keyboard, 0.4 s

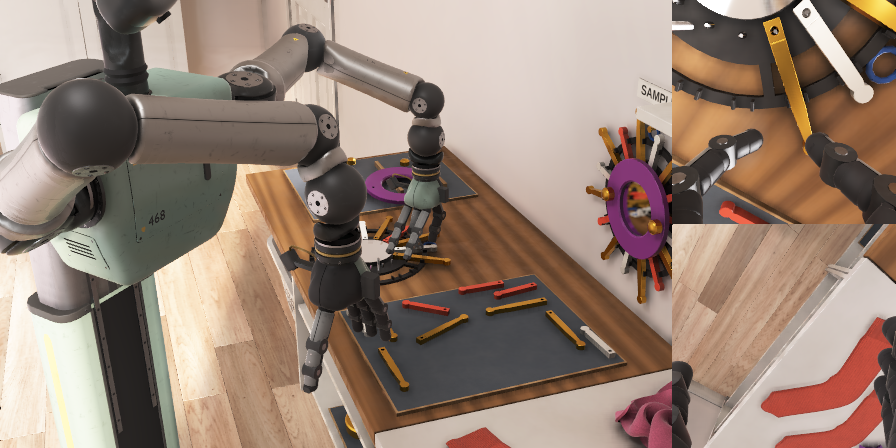R -20 670 994, 0 100 0, 56 0 83, 126, tips 0 -75 145, 23 74 147, 0 74 147, -23 74 147. L 159 871 1712, 0 100 -2, 65 2 76, 29, tips 0 24 145, 23 -100 132, 0 -22 147, -23 -100 132. Base. Camera 939, -2 43 90, 100 4 0

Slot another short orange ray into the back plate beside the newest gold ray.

L> d60 r1 s48 e40 index 0 -1 -1 ring 0 -1 0
